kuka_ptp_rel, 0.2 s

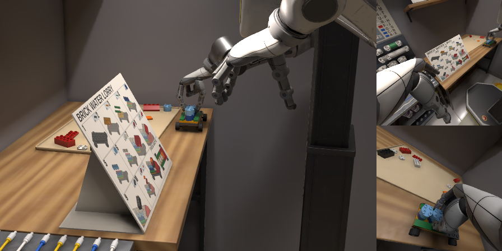R joints -24 49 -30 128 -5 -53 59, 368 -338 78, 1 5 -100, 100 -8 1, 27, tips 15 26 134, 26 70 136, 7 70 134, -12 47 60. L joints -56 20 83 136 117 -103 -27, 31 499 345, -7 -33 -94, -98 19 0, 104, tips 9 10 133, 25 -112 135, 6 -113 135, -11 -113 131. Torso joints 872. Base. Camera -87 1430 578, 24 -92 -30, -97 -26 2

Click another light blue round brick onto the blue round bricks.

R: PTP_REL {A1 0.03, A2 -0.01, A3 -0.01, A4 -0.05, A5 0.01, A6 0.02, A7 0.00}
R: GRIP(31.9)
R: SET_thumb({thumb_x -0.5, thumb_y -4.7, thumb_z 0.3})
R: SET_index({index_x 0.1, index_y 4.9, index_z 0.4})
R: SET_middle({middle_x 0.0, middle_y 5.7, middle_z 0.3})
